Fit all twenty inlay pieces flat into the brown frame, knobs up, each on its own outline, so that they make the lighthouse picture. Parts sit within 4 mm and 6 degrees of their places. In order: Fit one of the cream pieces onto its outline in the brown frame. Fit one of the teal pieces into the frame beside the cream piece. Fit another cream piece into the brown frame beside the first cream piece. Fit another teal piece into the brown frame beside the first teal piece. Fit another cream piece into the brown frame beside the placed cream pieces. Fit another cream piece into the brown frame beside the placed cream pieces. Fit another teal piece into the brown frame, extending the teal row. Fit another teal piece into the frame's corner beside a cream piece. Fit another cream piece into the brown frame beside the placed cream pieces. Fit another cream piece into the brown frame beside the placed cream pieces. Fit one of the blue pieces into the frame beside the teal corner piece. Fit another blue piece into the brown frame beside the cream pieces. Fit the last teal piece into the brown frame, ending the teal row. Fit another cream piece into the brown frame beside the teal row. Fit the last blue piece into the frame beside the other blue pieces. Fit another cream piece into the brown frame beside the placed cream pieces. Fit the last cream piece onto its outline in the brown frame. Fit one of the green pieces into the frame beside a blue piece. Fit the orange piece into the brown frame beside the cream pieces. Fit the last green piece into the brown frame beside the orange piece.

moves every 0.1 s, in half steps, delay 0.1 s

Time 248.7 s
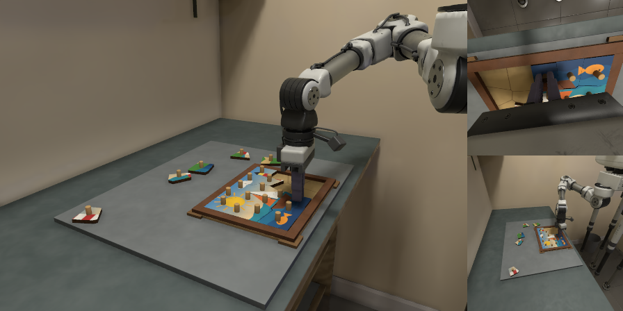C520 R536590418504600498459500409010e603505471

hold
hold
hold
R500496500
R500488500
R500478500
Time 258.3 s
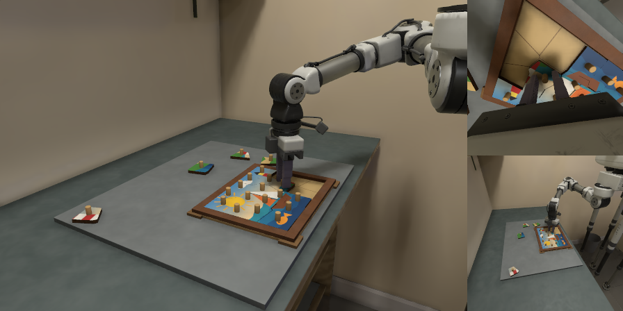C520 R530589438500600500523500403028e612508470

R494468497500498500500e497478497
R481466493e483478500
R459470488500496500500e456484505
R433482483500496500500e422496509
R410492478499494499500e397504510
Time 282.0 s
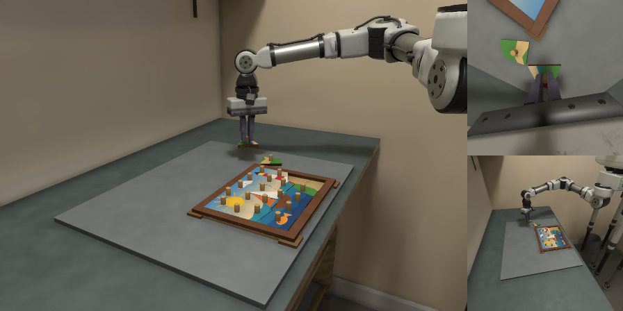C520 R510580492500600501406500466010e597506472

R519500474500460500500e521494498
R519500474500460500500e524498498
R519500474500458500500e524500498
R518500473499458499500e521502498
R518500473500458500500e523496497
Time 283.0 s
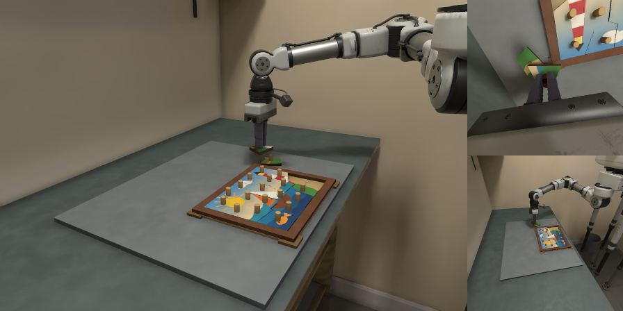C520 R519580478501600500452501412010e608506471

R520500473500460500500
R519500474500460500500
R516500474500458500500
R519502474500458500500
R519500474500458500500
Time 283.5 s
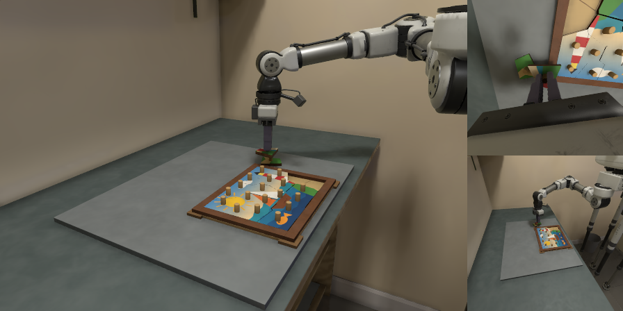C520 R524580472500600501487501401010e613505470

R518500473499458499500e518494495
R518500473499458499500
R518500473500458500500
R519500474500458500500
R519500474500460500500
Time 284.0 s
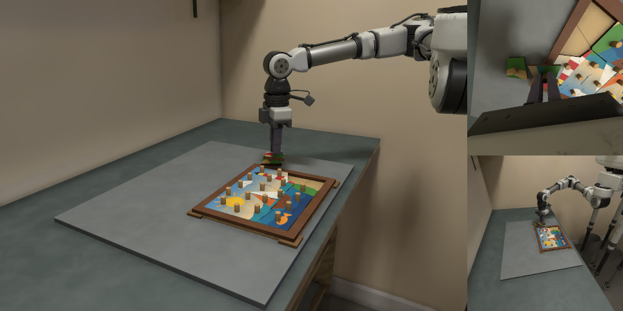C520 R529580465500600501523500403010e617505469

R519500474499460499500e515498495
R519500474500458500500e517496494
R519500474500458500500e517496494
R518500473500458500500e518502495
R516500474500458500500e515502495
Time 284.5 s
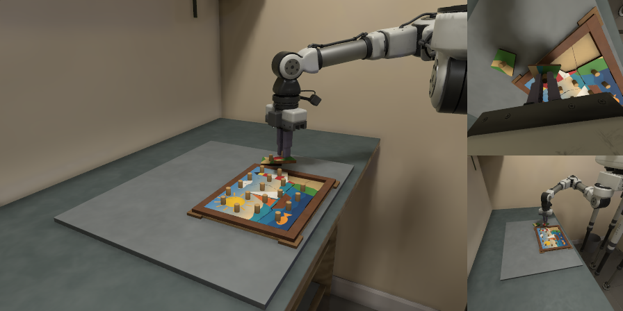C520 R533580459500600500556500417010e622505467

R519500474500458500500e517500494
R519500474499460499500e518502495
R519500474499460499500e518502495
R516502474500458500500e514498494
R515502478500458500500
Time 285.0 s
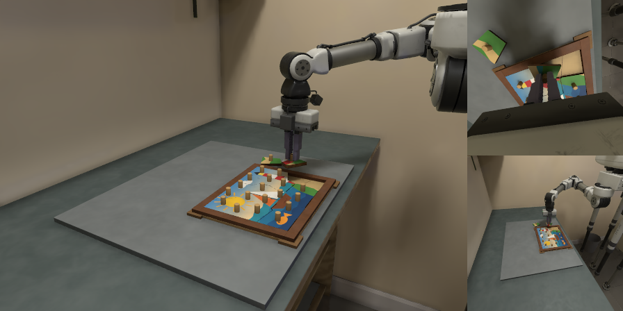C520 R539580452500600500584500446010e627506466

R512504481500460500500
R510510487500464500500
R505518491500474500500
R503522497500484500500
R501522499
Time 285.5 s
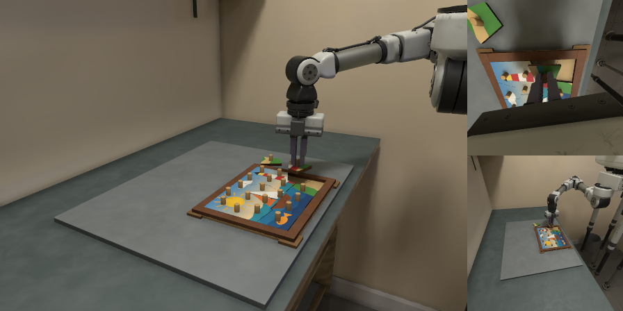C520 R541582449500600500595500469010e628507465

R500520500
R500516500
R500512500
hold
hold
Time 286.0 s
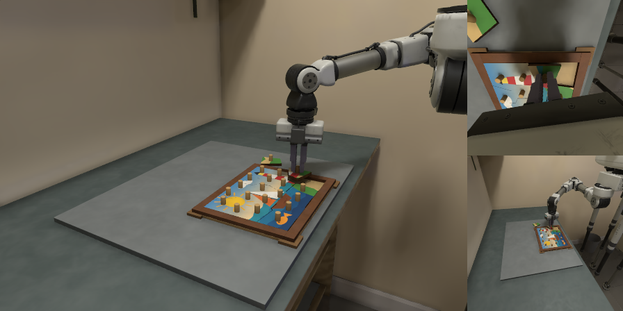C520 R541586448500600500596500471010e628510466

hold
R500504500
R500508500
R500512500
R500512500
R499512501
R497510503
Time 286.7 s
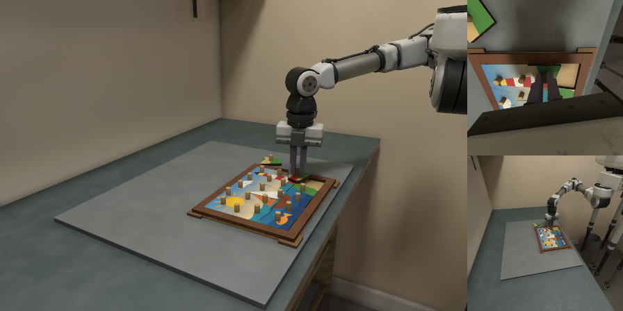C520 R541588448500600500596500471010e628511466

R497508503
R499506501
hold
hold
R500502500500500500518
hold
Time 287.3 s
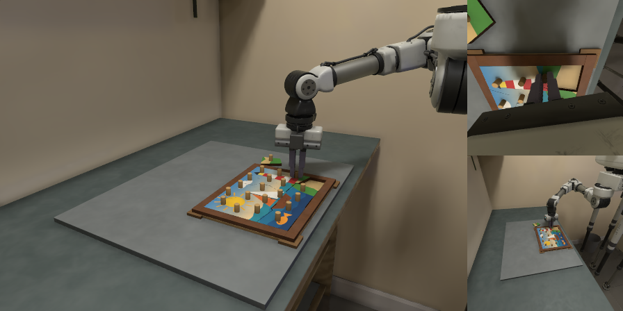C520 R540590449500600500596500471010e627512466

hold
hold
hold
hold
R501494499
R501488499e501486499
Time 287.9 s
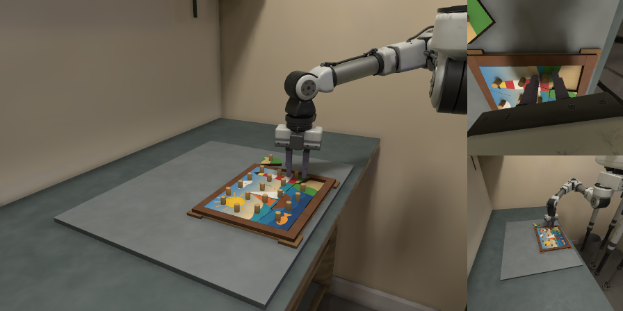C520 R540590449500600500596500471028e627512466

R500478500
R499468504
R493466516
R488472533
R479482554
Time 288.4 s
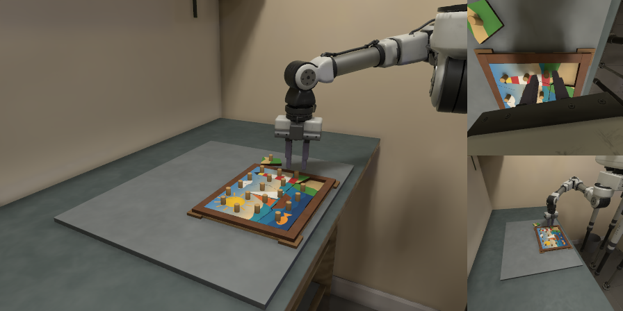C520 R540584451500600500596500471028e628509466

R474492574
R470498584e475500509
R470500587
R470500584500500500500
R471502580
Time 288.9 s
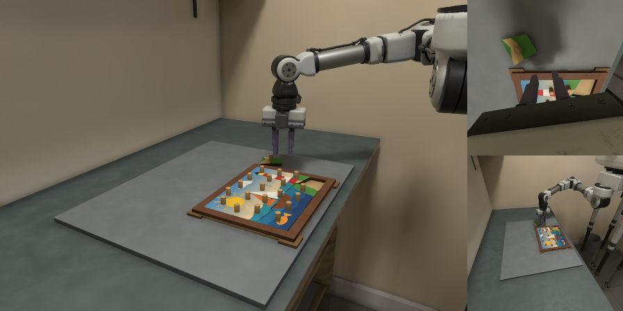C520 R532582472501600500596499471028e621509468

R475504570
R480508556
R487510537e485504505
R492514520e489502503
R497512509
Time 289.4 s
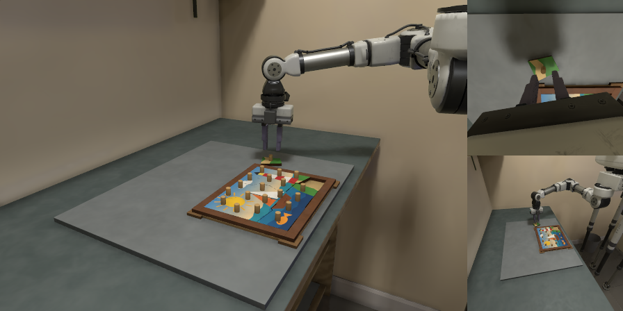C520 R527584484501600500596499471028e616512470

R499510501
R500506500
hold
hold
hold
R500510500
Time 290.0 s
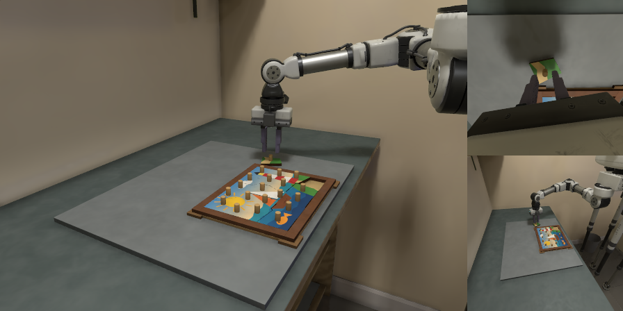C520 R527586484501600500596499471028e615512470

R500522500
R500530500
R500528500500500500472
R500518500
R500510500
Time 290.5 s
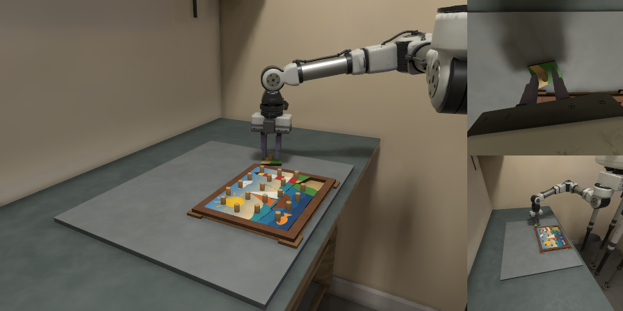C520 R527591484501600500596499471028e615515470

hold
hold
hold
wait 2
R500488500
R500474500
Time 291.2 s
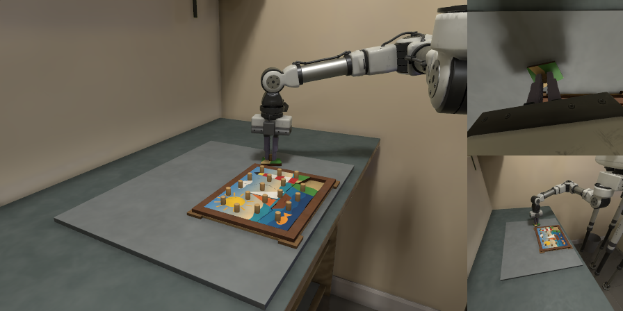C520 R527592484500600500596499471010e615516470

R500458500e506470497
R503450497500496500500
R505452489500486500500
R512464476500476500500
R520480461500468500500
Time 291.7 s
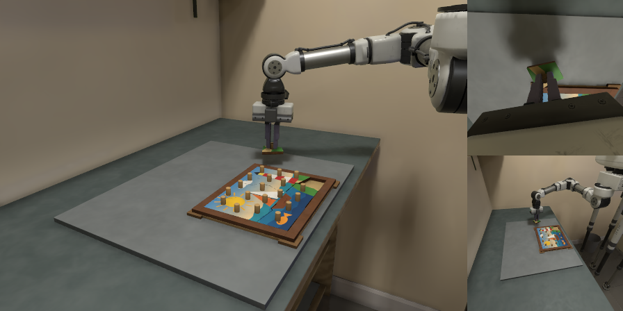C520 R528581483500600500597500476010e616510470

R527492448500464500500
R531500438500462500500e536494488
R531502436499462499500e534490488
R532500434499462499500
R532500434499462499500
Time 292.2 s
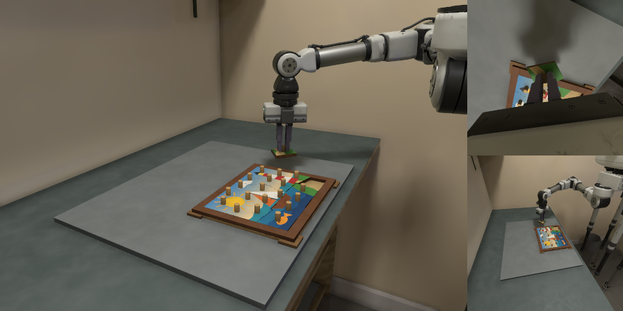C520 R535580469500600500600500507010e624508467

R534500435500462500500
R532500437500462500500
R532500437500462500500e529494486
R532500437499462499500e525494488
R531502438499462499500e524498489
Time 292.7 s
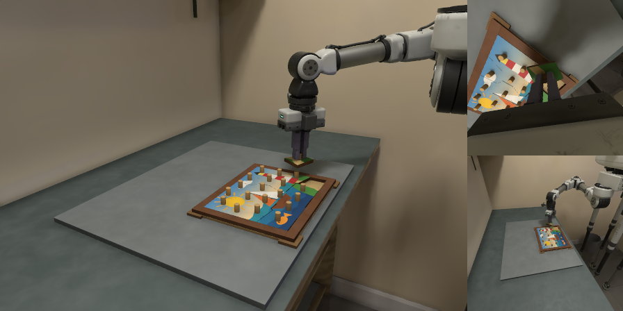C520 R544580451500600501590499543010e633507463

R527502446497464500500e521500490
R521506457499464501500
R516510466500468500500
R509516479500476500500
R504520490500486500500
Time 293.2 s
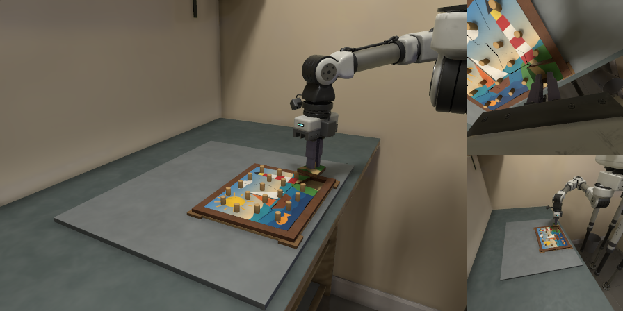C520 R549581441500600500576500565010e637508461

R503522497500494500500
R501522499
R500518500
R500512500
hold
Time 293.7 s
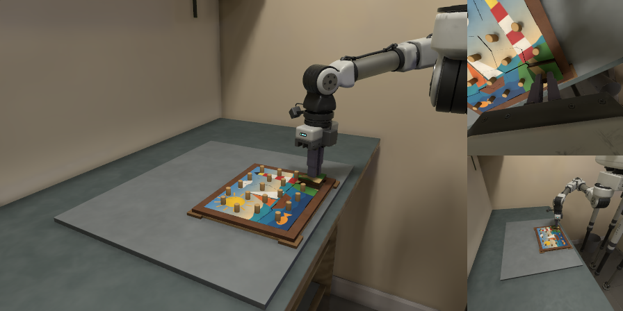C520 R550586441500600500573500569010e636511462

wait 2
R499504501
R500508503
R500512500
R500512500
R500512500
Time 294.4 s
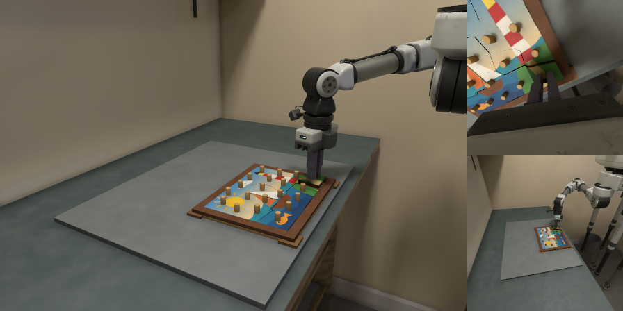C520 R550588441500600500573500568010e636512462

R500510500
R500508500
R500506500
hold
hold
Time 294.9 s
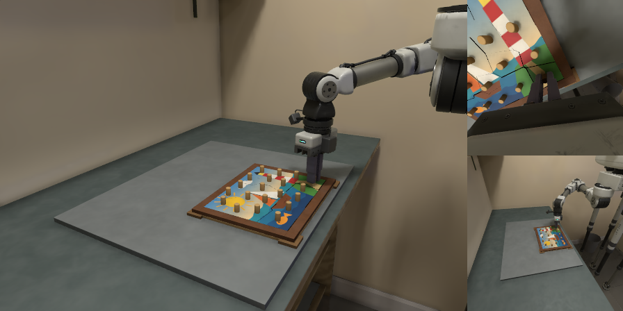C520 R549590441500600500573500568010e636513462

R500502500500500500518
hold
hold
hold
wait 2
R500498500
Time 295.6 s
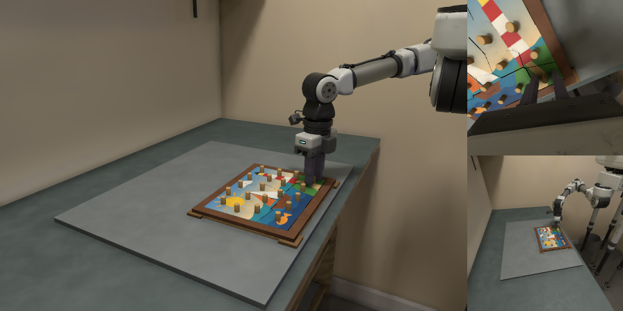C520 R549590441500600500573500568028e636513463

R500490500
R500480500
R500464500
R502450504e510470493
R509440520e518462484
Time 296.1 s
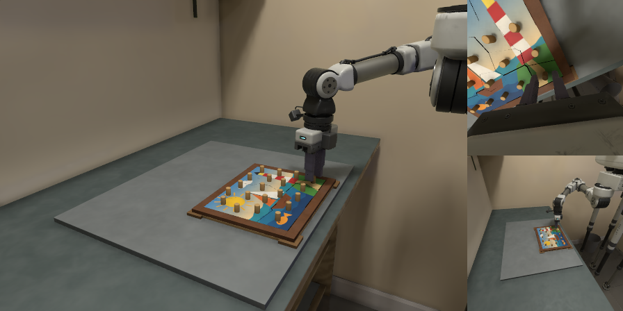C520 R549585441500600500573500569028e637510462

R517436538e530462477
R521438559e537472472
R526442571e539478471
R526456569e532486475
R523470555e524490481
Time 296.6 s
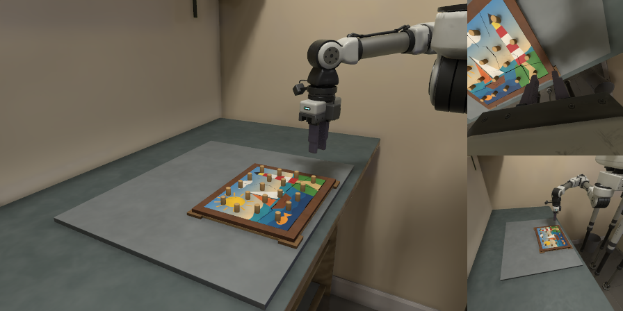C520 R553572452500600500573500568028e644504456

R514486535
R506496520
hold
hold
hold
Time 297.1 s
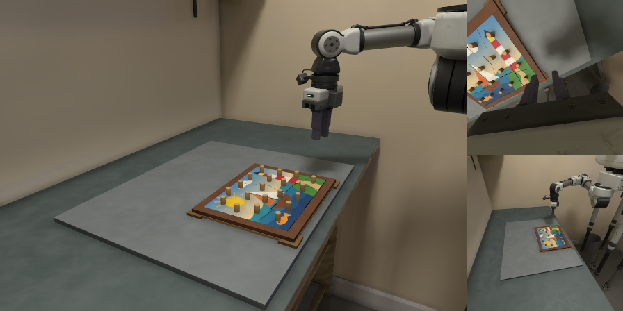C520 R556568460500600500573500568028e647503454

hold
hold
hold
hold
hold
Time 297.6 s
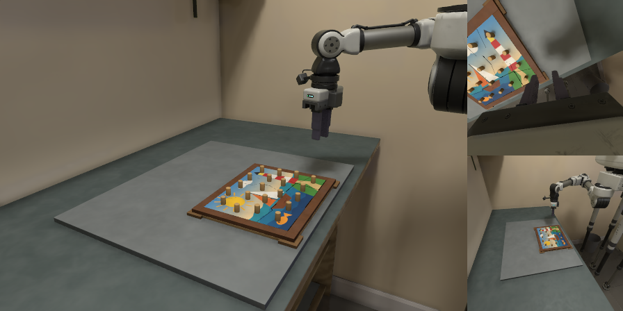C520 R556568460500600500573500568028e647503454

hold
hold
hold
hold
hold
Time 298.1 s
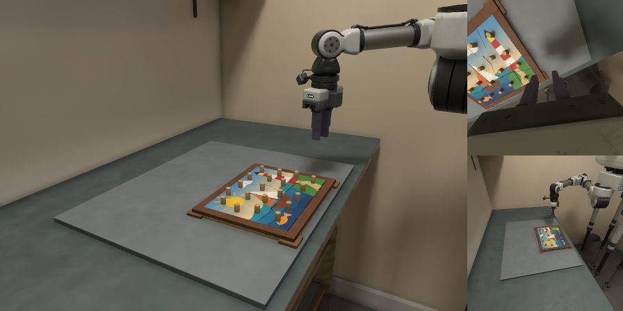C520 R556568460500600500573500568028e647502454

done
